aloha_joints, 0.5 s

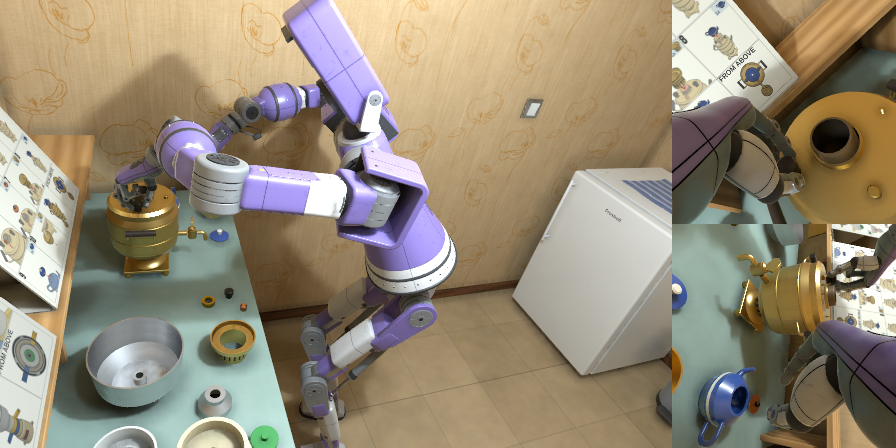R joints 66 85 -50 117 87 -30 -62, 511 -309 202, 63 -17 -76, 25 97 -1, 14, tips 15 26 124, 15 67 125, 6 44 75, -10 41 66. L joints 128 22 -103 94 62 -73 83, 592 20 244, 0 1 -100, -100 -7 0, 16, tips 20 -31 124, 24 -63 126, 5 -61 125, -10 -44 56. Torso joints 419. Base. Camera 267 1000 909, -14 -82 -56, -99 6 16
[2.233, 0.384, -1.798, 1.641, 1.090, -1.282, 1.443, 0.16, 0.020, -0.031, 0.124, 0.024, -0.063, 0.126, 0.005, -0.061, 0.125, -0.010, -0.044, 0.056, 1.160, 1.481, -0.881, 2.036, 1.516, -0.520, -1.080, 0.15, 0.015, 0.026, 0.124, 0.015, 0.067, 0.125, 0.006, 0.044, 0.075, -0.010, 0.041, 0.066, 0.419, 0.000, 0.000, 0.000]

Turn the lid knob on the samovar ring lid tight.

[2.227, 0.440, -1.790, 1.663, 1.112, -1.158, 1.251, 0.00, 0.010, -0.050, 0.117, 0.022, -0.049, 0.122, 0.005, -0.054, 0.122, -0.010, -0.044, 0.056, 1.158, 1.481, -0.882, 2.037, 1.514, -0.518, -1.078, 0.15, 0.015, 0.026, 0.124, 0.015, 0.068, 0.125, 0.006, 0.044, 0.074, -0.010, 0.041, 0.066, 0.419, 0.000, 0.000, 0.000]
